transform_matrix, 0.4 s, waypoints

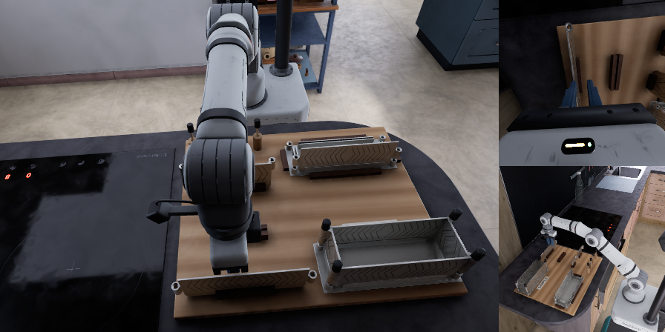R 753 -59 126, -1 0 -100, -100 0 1, 20. Base. Camera 990 -39 626, -65 3 -76, 8 100 -2
matrix: 0.001 -1.000 -0.010 0.753 -1.000 -0.001 0.001 -0.059 -0.001 0.010 -1.000 0.126; gripper: 0.020
base: 0.000 0.000 0.000

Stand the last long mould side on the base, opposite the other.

matrix: 0.001 -1.000 -0.005 0.771 -1.000 -0.001 -0.002 -0.074 0.002 0.005 -1.000 0.124
